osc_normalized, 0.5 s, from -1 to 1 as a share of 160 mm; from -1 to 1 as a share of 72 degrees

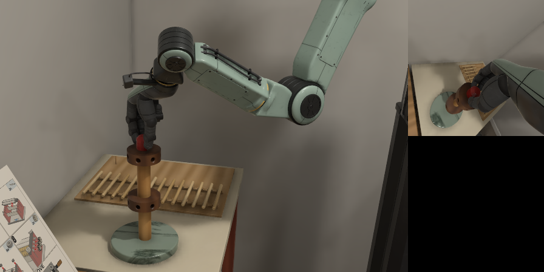R 552 201 290, 0 0 -100, 62 -78 0, 26, tips 19 33 148, 31 78 149, 8 78 150, -14 52 68. Camera 246 1213 712, 15 -92 -36, -98 -17 3

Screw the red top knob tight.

[-0.004, -0.002, 0.002, 0.000, 0.000, 0.022, 0.52, -0.014, -0.066, 0.014, 0.003, 0.032, 0.005, 0.002, 0.046, 0.018, 0.000, 0.000, 0.007]
